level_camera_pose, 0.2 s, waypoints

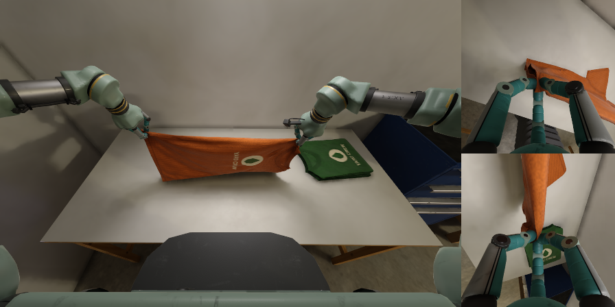R 278 432 464, 0 95 32, 50 -28 82, 0, tips 0 -12 145, 3 4 142, -7 3 144. L -348 414 483, -1 95 32, 53 -27 81, 2, tips 0 10 144, 7 -5 143, -8 -5 143. Base. Head 0 48. Camera 1546, 0 75 67, 100 0 0
R570608366500595532550472582000t500500500i500500500m500500500 L413603371499595532553473581002t500500500i500500500m500500500 B500500500 E500500

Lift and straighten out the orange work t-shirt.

R570602375500594533550471582011t500519489i483489485m522488483 L413595385499594534553471580011t500482490i479513484m522513483
